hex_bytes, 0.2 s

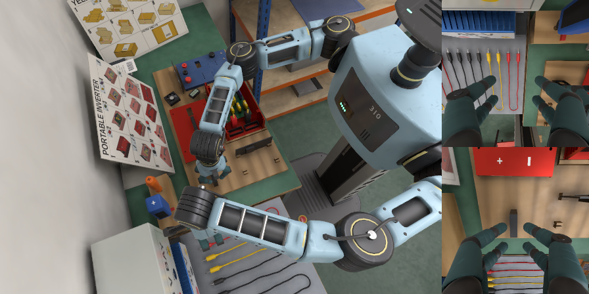R -74 804 291, 0 100 1, 93 0 36, 25, tips 19 -21 131, 19 20 131, -19 20 131, -19 -21 131. L -81 714 111, 0 100 0, -35 0 94, 60, tips 19 38 131, 19 -38 131, -19 -38 131, -19 37 131. Base. Camera 896, -6 90 43, 100 6 0

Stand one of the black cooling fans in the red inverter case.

8037FF8057FB7EF800C6D800800800800800800800800800800800800800800800800800800761800800800800800800800800800800800800800800800
